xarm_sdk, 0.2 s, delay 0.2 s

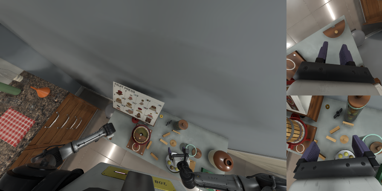R 146 -246 239, 62 15 -77, 23 -97 0, 94. L 150 308 123, -23 29 -93, 79 62 0, 36. Base. Head 11 69. Camera 215 11 1023, 36 7 -93, 19 -98 0
right.set_servo_cartesian([145.9, -246.4, 239.2, 180.0, -39.9, 13.1])
right.set_gripper_position(850)
left.set_servo_cartesian([149.7, 308.4, 122.8, -180.0, -21.8, 128.2])
left.set_gripper_position(322)
base.move(0.0, 0.0, 0.0)
head.move(11.2, 68.7)

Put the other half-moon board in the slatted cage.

right.set_servo_cartesian([145.9, -246.3, 239.2, 180.0, -39.9, 13.1])
left.set_servo_cartesian([146.7, 326.0, 106.3, -180.0, -20.2, 146.4])
base.move(0.0, -0.2, 0.0)
